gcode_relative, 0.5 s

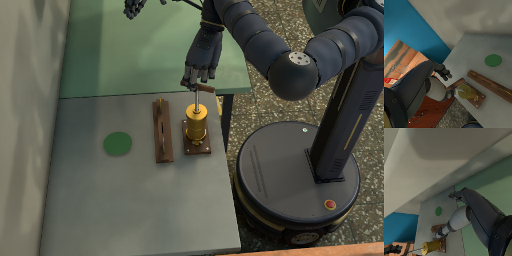R 601 -81 253, 7 96 -28, 91 -18 -38, 96, tips 15 -12 123, 21 106 124, 4 106 125, -13 107 122, -28 104 102. L 487 219 244, 3 0 -100, -45 -89 -1, 30, tips 15 -24 125, 24 -69 126, 7 -69 125, -10 -40 66, -21 -39 60. Camera 593 1014 1057, -8 -62 -78, -99 11 1

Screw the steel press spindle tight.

T1 G91 G1 X0.0 Y-0.1 Z0.0
T2 G91 G1 X-3.6 Y0.7 Z-20.1 A0.4 B0.8 C2.3 S29.9
